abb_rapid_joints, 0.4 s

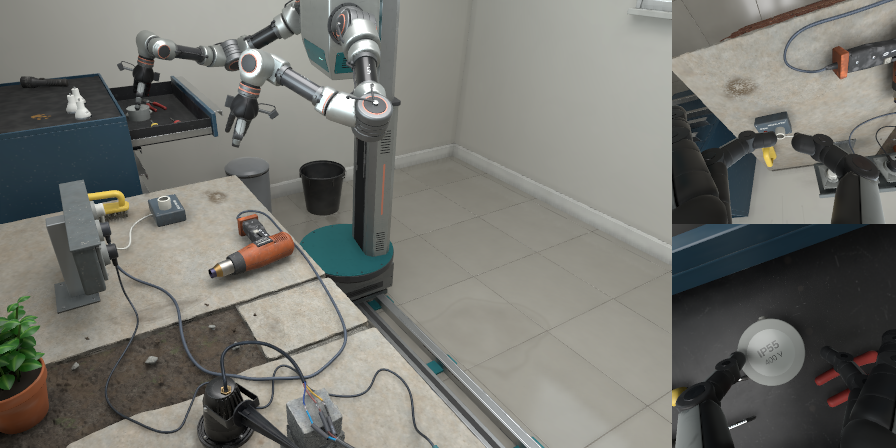R joints 56 21 -44 73 37 -90 124, 771 -286 172, 34 -3 -94, -6 -100 1, 87, tips 0 -54 145, 23 103 129, 0 50 147, -23 103 129. L joints 13 61 -13 135 54 -97 -54, 496 418 217, 35 2 -94, 13 99 7, 14, tips 0 17 129, 23 -102 129, 0 -15 131, -23 -102 129. Torso joints 710. Base. Camera 645 1775 729, -28 -82 -50, -95 32 0
T_ROB_R: MoveAbsJ [55.7,21.5,-44.1,73.1,37.2,-90.1,124.1], vmax, fine, tool0;
T_ROB_R: g_MoveTo 86.7;
T_ROB_R: Set_thumb [0.0,-54.4,144.9];
T_ROB_R: Set_index [23.0,102.6,129.1];
T_ROB_R: Set_middle [0.0,50.0,146.9];
T_ROB_R: Set_ring [-23.0,102.6,129.1];
T_ROB_L: MoveAbsJ [13.2,60.6,-13.3,135.2,54.2,-97.5,-53.9], vmax, fine, tool0;
T_ROB_L: g_MoveTo 14.3;
T_ROB_L: Set_thumb [0.0,17.1,128.7];
T_ROB_L: Set_index [23.0,-102.4,129.3];
T_ROB_L: Set_middle [0.0,-14.8,131.1];
T_ROB_L: Set_ring [-23.0,-102.4,129.3];
Set_torso [710.3];
Set_base [0.0,0.0,0.0];

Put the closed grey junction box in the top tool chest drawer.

T_ROB_R: MoveAbsJ [57.0,21.5,-43.3,74.1,37.6,-92.4,124.1], vmax, fine, tool0;
T_ROB_R: g_MoveTo 84.7;
T_ROB_R: Set_thumb [0.0,-52.3,144.9];
T_ROB_R: Set_index [23.0,102.8,128.7];
T_ROB_R: Set_middle [0.0,50.4,146.4];
T_ROB_R: Set_ring [-23.0,102.8,128.7];
T_ROB_L: g_MoveTo 14.7;
T_ROB_L: Set_thumb [0.0,17.2,128.8];
T_ROB_L: Set_index [23.0,-103.0,129.4];
T_ROB_L: Set_middle [0.0,-14.9,131.0];
T_ROB_L: Set_ring [-23.0,-103.0,129.4];
